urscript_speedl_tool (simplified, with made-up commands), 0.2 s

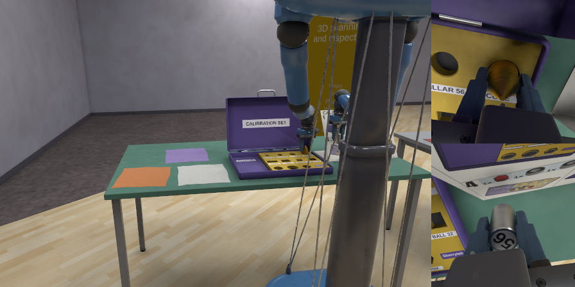R 666 453 1616, 0 100 0, 99 0 12, 32. L 508 540 1665, 0 100 0, 99 0 13, 37. Base. Camera 594, 0 29 96, 100 1 0

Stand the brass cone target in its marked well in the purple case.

right: speedl(in_tool([0.000, 0.000, 0.000, 0.00, 0.00, 0.00]), a=5)
right: rq_move(255)
left: speedl(in_tool([0.004, 0.000, 0.021, 0.00, 0.00, 0.00]), a=5)
left: rq_move(181)
set_base([0.000, 0.000, 0.00])
